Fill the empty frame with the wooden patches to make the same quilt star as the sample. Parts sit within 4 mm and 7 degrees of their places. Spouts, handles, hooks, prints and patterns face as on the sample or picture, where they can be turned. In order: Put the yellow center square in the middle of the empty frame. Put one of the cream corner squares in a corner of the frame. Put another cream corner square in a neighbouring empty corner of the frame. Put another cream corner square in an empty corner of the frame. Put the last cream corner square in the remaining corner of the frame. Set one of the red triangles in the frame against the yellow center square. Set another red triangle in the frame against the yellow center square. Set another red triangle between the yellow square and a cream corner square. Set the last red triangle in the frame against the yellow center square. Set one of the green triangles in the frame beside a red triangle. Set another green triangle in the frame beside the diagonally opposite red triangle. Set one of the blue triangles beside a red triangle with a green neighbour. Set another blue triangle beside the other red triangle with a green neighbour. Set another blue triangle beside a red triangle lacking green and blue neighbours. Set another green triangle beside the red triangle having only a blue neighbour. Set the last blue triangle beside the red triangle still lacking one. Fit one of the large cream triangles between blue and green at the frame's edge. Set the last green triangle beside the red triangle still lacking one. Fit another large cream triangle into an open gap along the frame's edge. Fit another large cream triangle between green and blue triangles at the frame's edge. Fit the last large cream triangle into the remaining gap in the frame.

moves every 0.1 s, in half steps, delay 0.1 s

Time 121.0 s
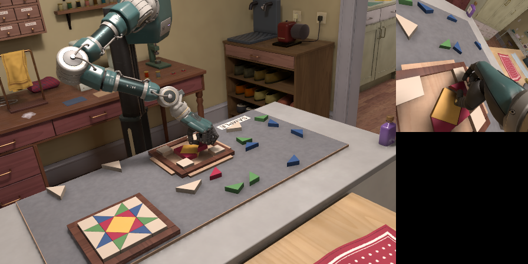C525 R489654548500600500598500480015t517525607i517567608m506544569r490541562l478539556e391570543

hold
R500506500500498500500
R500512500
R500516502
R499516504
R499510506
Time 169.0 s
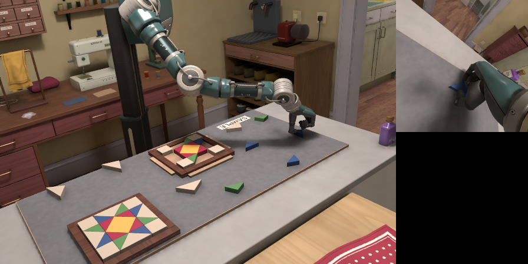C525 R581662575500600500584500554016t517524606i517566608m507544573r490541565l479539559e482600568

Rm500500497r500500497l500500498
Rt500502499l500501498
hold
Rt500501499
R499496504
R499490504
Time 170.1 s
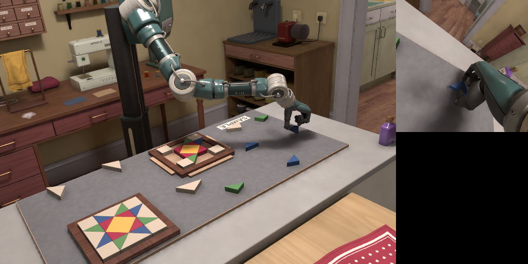C525 R575655573501600500587499549015t517525607i517567608m507544570r490540562l478540556e475601564

R403482472500518500500
R397486471500518500500
R395490471500518500500
R397490469500516502500
R397492469502516502500
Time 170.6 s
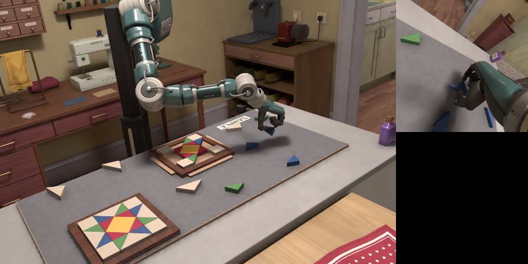C525 R550652564501600500594499535015t517525607i517567608m507544570r490540562l478540556e448603553

R395494469502518502500e394478478
R395496471500518500500
R395496471500518500500
R395496469500516500500
R395498469500516502500
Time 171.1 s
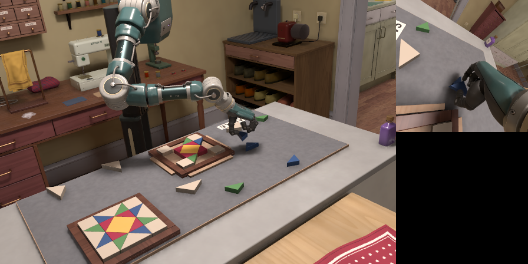C525 R523650555501600500598499520015t517525607i517567608m507544570r490540562l478540556e420596547

R395500469500518502500
R397502469500518502500e405456518
R395502469500518502500e406460528
R395504471500516502500e409460537
R395504471500516500500
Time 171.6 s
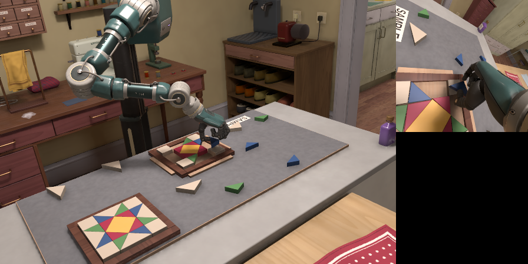C525 R497650546501600500600499504015t517525607i517567608m507544570r490540562l478540556e395584549

R399504471500518500500
R407508472498518502500e434484560
R422510476498518502500e449510572
R438510482500518502500e462526574
R457512489500514502500e478528560
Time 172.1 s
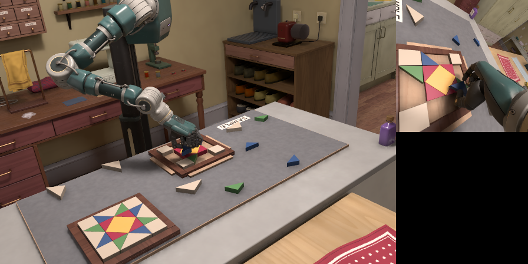C525 R473652538501600500599499489015t517525607i517567608m507544570r490540562l478540556e376579563

R476514495500510502500e493526541
R492512497500506500500e501520522
hold
hold
hold
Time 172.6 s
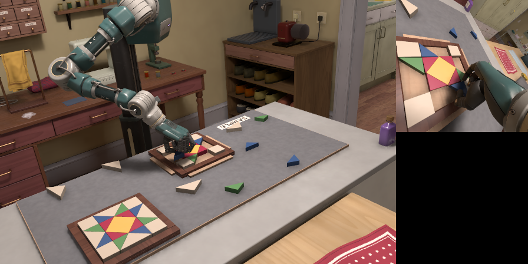C525 R468654536501600500598499482015t517525607i517567608m507544570r490540562l478540556e373585573

hold
hold
hold
R504500502
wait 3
R502500500
R502502500
R502506500
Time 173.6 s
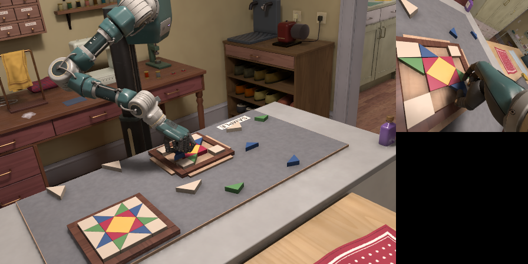C525 R469655536500600500598500482015t517525607i517567608m507544570r490540562l478540556e373585573

R502510502
R502510502
R504508502
R506506501
R508504501
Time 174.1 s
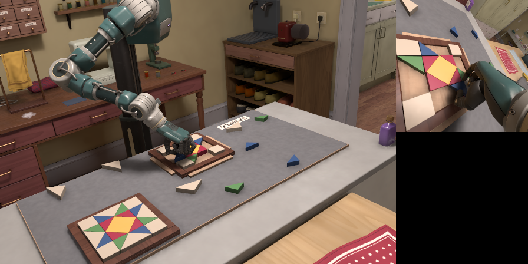C525 R469657536501600500598500482015t517525607i517567608m507544570r490540562l478540556e374586573

R508502503
hold
R504502502
R502504502
R502506502
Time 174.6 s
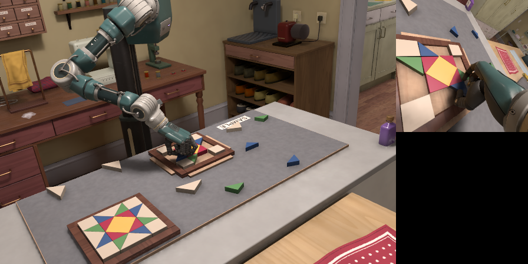C525 R470657536500600500598500482015t517525607i517567608m507544570r490540562l478540556e375587573

R502506502
hold
hold
hold
hold
Rt499501500
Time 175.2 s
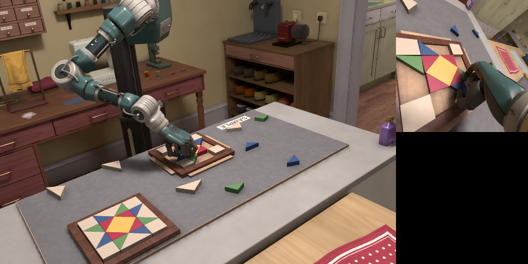C525 R470659536500600500598500482015t517525607i517567608m507544570r490540562l478540556e375587573

Rt499500500i500499500
Rt500499500i500501500
Rt500498500i500502500
Rt500498500i499503500
Rt500499500i499503500m500500502r500500502l500500501
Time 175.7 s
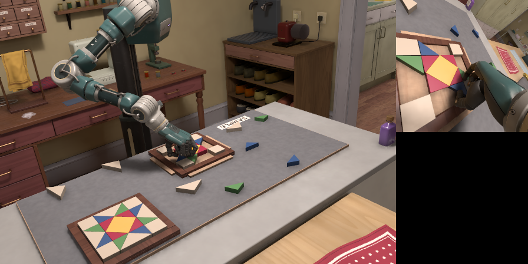C525 R470659536501600500598500482017t517524607i517568608m507544570r490540562l478540556e375587573

Ri500502499m500500503l500500502
R500492500m500500504r500500502
R504484502500502502500t500498499i500502499r500500502
R523480509500508502500t500498500i500502500r500500502l501500501
R548480516500514500500r500500502
R572484523500522500500i500501500
